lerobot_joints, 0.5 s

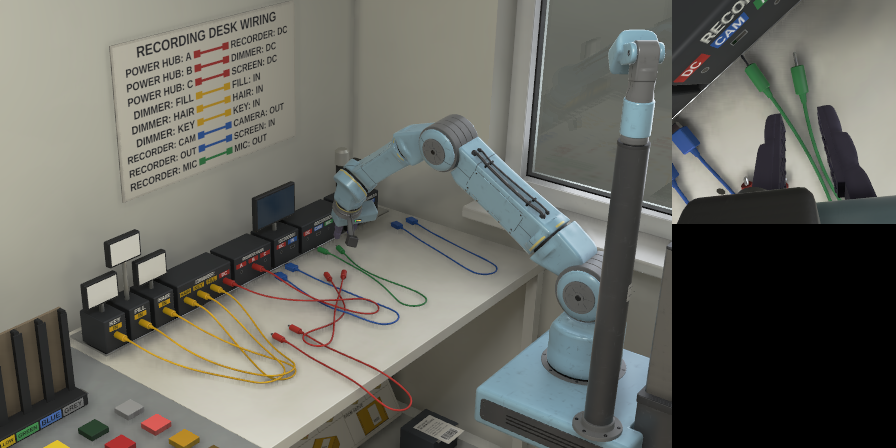R joints -1 53 -9 76 -16 31 23, 760 -93 69, 41 -22 -89, -47 -88 0, 24. Torso joints 522. Base. Camera -686 1741 1155, 57 -71 -41, -78 -62 1
{"j1.pos": -0.5, "j2.pos": 53.0, "j3.pos": -9.4, "j4.pos": 75.6, "j5.pos": -16.3, "j6.pos": 31.2, "j7.pos": 23.4, "grip.pos": 34, "t1.pos": 522.2, "forward.pos": 0.0, "left.pos": 0.0, "turn_left.pos": 0.0}

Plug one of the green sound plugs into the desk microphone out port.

{"j1.pos": 0.3, "j2.pos": 54.1, "j3.pos": -9.3, "j4.pos": 75.3, "j5.pos": -16.0, "j6.pos": 29.9, "j7.pos": 23.5, "grip.pos": 34, "t1.pos": 522.1, "forward.pos": 0.0, "left.pos": 0.2, "turn_left.pos": 0.0}
